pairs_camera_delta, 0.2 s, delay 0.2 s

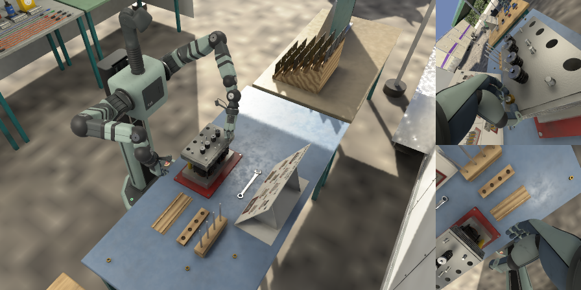R -215 83 1482, 45 -22 86, -27 89 37, 60, tips 12 3 105, 17 75 106, 3 76 105, -11 76 102. L 49 -47 1716, 1 67 74, 17 -73 66, 14, tips 15 -20 90, 14 -58 91, 5 -36 62, -8 -33 55. Base. Camera 1428, -1 -68 -74

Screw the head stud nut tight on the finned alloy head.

R: position x=+0 y=+2 z=-1 rotation rx=+0.1 ry=+0.0 rz=+0.0 grip=+1 thumb thumb_x=+0 thumb_y=-1 thumb_z=+0 index index_x=+0 index_y=+0 index_z=+0 middle middle_x=+0 middle_y=+0 middle_z=+0 ring ring_x=+0 ring_y=+0 ring_z=+0 | L: position x=+0 y=+1 z=-2 rotation rx=-1.1 ry=-18.2 rz=-20.6 grip=-7 thumb thumb_x=+0 thumb_y=-5 thumb_z=+0 index index_x=+0 index_y=+5 index_z=+0 middle middle_x=+0 middle_y=+0 middle_z=+0 ring ring_x=+0 ring_y=+0 ring_z=+0 | base forward=+0 left=+0 turn_left=+0.0
